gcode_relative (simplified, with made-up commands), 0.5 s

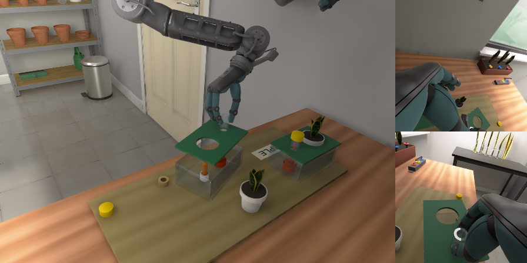R 460 -166 172, 32 -12 -94, -22 -97 5, 17, tips 15 31 124, 21 64 126, 4 62 125, -12 58 122. L 485 25 488, -25 -79 -57, -96 11 27, 96, tips 15 12 123, 21 -106 124, 4 -106 125, -13 -107 122. Camera 942 -614 541, -68 50 -54, 57 82 4

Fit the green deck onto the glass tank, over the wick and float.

T1 G91 G1 X-0.4 Y-0.8 Z-24.7 A-0.2 B-0.4 C-0.1 S1.8
T1 M100 (thumb) -1.4 -0.5 0.3
T1 M100 (index) 0.5 -1.1 -0.8
